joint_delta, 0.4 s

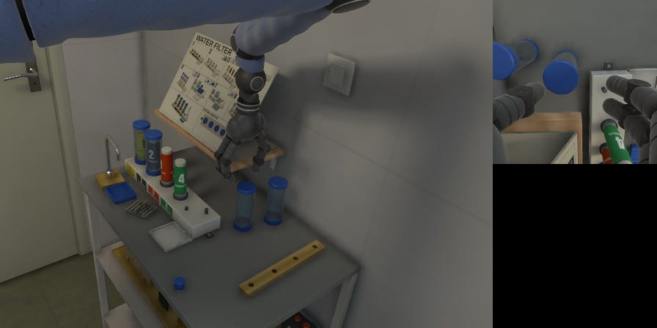R joints 100 43 -126 91 -61 6 -7, 811 -372 211, 0 0 -100, -82 57 0, 71, tips 0 -47 177, 15 46 178, -15 46 179. Torso joints 917. Base. Camera -124 -708 814, 81 28 -51, 37 -92 8

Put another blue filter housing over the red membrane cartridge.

R491492490467518507345501t500500500i500500500m500500500 T498
